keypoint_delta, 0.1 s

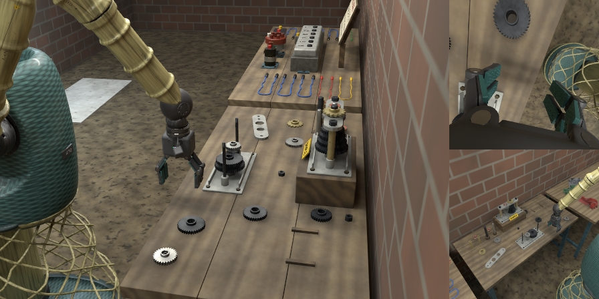R -142 705 1234, -1 100 2, -98 -1 22, 91. Base. Camera 784, -1 44 90, 100 3 0

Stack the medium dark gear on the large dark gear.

R513511452499500499499500499 B500500500
